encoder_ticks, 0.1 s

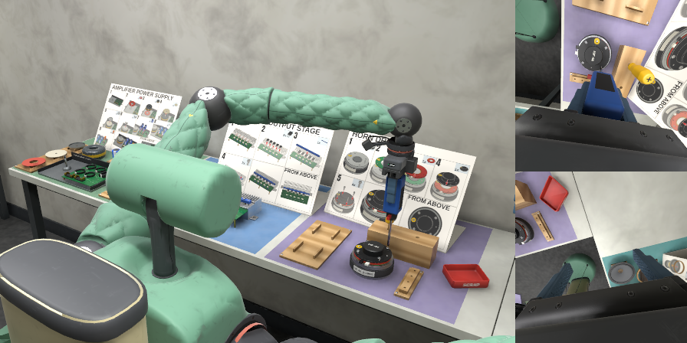R joints 155 65 -132 102 -64 103 -150, 644 -513 335, 0 0 -100, 0 -100 0, 110. L joints 117 11 -101 84 -63 88 -19, 768 -150 229, 0 0 -100, 100 3 0, 42. Torso joints 452. Camera -435 -538 828, 75 52 -40, 57 -82 0
3807,2789,545,3207,1324,3224,345,110,3384,2176,901,3001,1328,3047,1833,42,452

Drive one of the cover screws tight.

3807,2790,545,3207,1324,3224,345,110,3380,2176,899,3004,1324,3043,1835,32,452
